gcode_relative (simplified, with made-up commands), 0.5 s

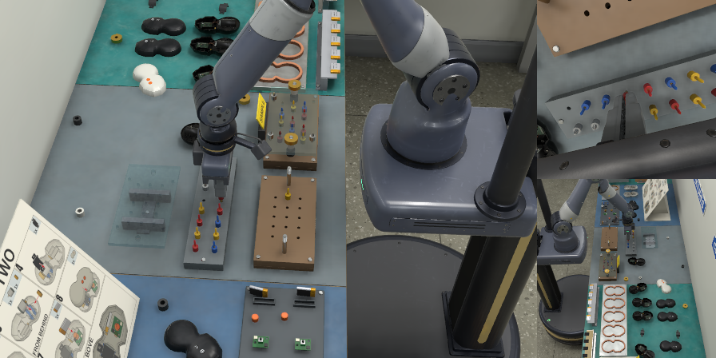R 444 100 856, 0 0 -100, 2 100 0, 2. Base. Camera 313 1020 1902, 3 -67 -74, -100 -5 0

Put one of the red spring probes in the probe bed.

G91 G1 X-52.0 Y15.8 Z34.8 A0.0 B0.0 C0.0 S0.0
